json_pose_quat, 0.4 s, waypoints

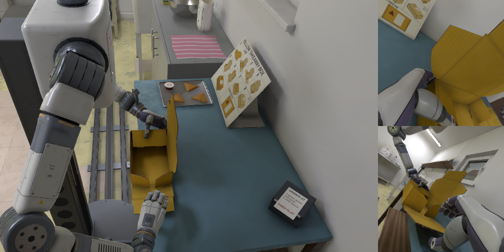R 235 -236 852, 23 68 -69, 22 66 72, 61, tips 15 9 125, 21 84 126, 4 85 126, -13 85 122, -27 87 109. L 286 98 864, 9 -96 -27, -99 -13 11, 96, tips 17 10 122, 21 -106 124, 4 -107 125, -13 -107 121, -29 -105 102. Base. Camera 196 -827 1761, 17 73 -67, 99 -15 8
{"right": {"position": [0.235, -0.236, 0.852], "rotation": [0.063, 0.151, 0.908, 0.386], "gripper": 0.061, "thumb": [0.015, 0.009, 0.125], "index": [0.021, 0.084, 0.126], "middle": [0.004, 0.085, 0.126], "ring": [-0.013, 0.085, 0.122], "little": [-0.027, 0.087, 0.109]}, "left": {"position": [0.286, 0.098, 0.864], "rotation": [0.431, 0.620, -0.502, 0.422], "gripper": 0.096, "thumb": [0.017, 0.010, 0.122], "index": [0.021, -0.106, 0.124], "middle": [0.004, -0.107, 0.125], "ring": [-0.013, -0.107, 0.121], "little": [-0.029, -0.105, 0.102]}, "base": [0.000, 0.000, 0.000]}

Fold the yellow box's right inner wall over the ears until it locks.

{"right": {"position": [0.235, -0.217, 0.872], "rotation": [0.061, 0.146, 0.916, 0.368], "index": [0.022, 0.085, 0.125], "middle": [0.003, 0.085, 0.125], "ring": [-0.013, 0.085, 0.121]}, "left": {"position": [0.286, 0.099, 0.863], "rotation": [0.429, 0.619, -0.503, 0.423], "thumb": [0.012, 0.008, 0.122], "middle": [0.004, -0.106, 0.125], "ring": [-0.013, -0.106, 0.122], "little": [-0.028, -0.105, 0.102]}}
